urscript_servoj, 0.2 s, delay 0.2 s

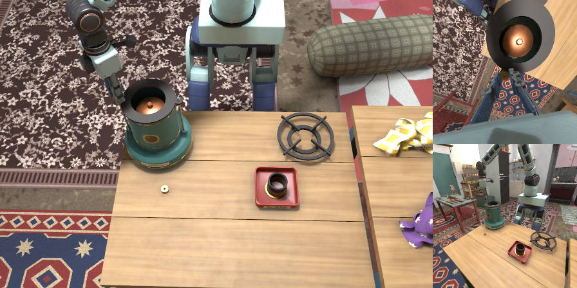R joints 20 25 -30 107 15 52 173, 363 -320 268, 0 0 -100, 76 65 0, 24. Torso joints 388. Base. Camera 1042 11 1134, -51 -4 -86, -4 100 -3
servoj([0.3468, 0.4369, -0.5182, 1.8638, 0.2698, 0.9094, 3.0192])
rq_move(212)
set_torso([0.388])
set_base([0.000, 0.000, 0.0000])

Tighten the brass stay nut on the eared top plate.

servoj([0.3597, 0.4346, -0.5010, 1.8627, 0.2618, 0.9115, 2.9523])
rq_move(193)
